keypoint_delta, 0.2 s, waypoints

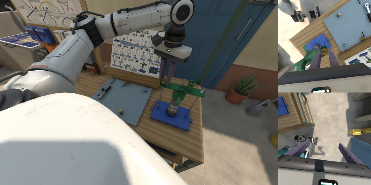R 459 184 -159, 0 100 0, 71 0 -70, 128. L 122 296 372, 0 100 0, -68 0 73, 29. Base. Head 45 46. Camera 551, 0 71 70, 100 0 0

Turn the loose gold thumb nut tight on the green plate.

R500500500 L500500500509500523491500477 B500500500
